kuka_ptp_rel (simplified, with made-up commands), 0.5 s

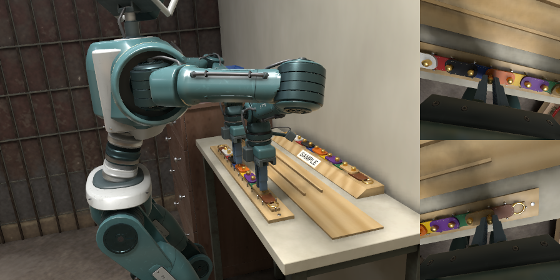R joints 90 42 -115 129 -106 71 90, 313 -141 851, 0 -1 -100, 0 -100 1, 13. L joints 83 32 -106 124 -106 77 95, 313 80 851, 0 -2 -100, 0 -100 2, 13. Torso joints 393. Base. Camera -9 -1038 1283, 20 94 -29, 97 -23 -9

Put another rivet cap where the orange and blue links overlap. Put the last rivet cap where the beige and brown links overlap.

R: PTP_REL {A1 -1.02, A2 -0.17, A3 -0.43, A4 -1.07, A5 -1.00, A6 -0.63, A7 -0.47}
R: GRIP(0.0)
L: PTP_REL {A1 -0.87, A2 -0.23, A3 -0.53, A4 -1.10, A5 -0.95, A6 -0.64, A7 -0.53}
L: GRIP(0.0)
